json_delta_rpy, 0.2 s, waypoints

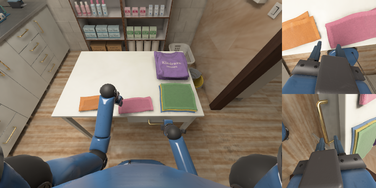R 409 -169 778, 55 0 -83, 83 0 55, 33. L 506 159 903, 28 0 -96, -33 -94 -10, 49. Base. Head 0 55. Camera 102 0 1582, 57 0 -82, 0 -100 0

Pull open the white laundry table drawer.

{"right": {"position": {"x": -1.4, "y": -0.8, "z": -19.2}, "rotation": {"roll": 0.0, "pitch": -1.7, "yaw": 0.0}}, "left": {"position": {"x": 0.2, "y": 0.1, "z": -0.2}}}
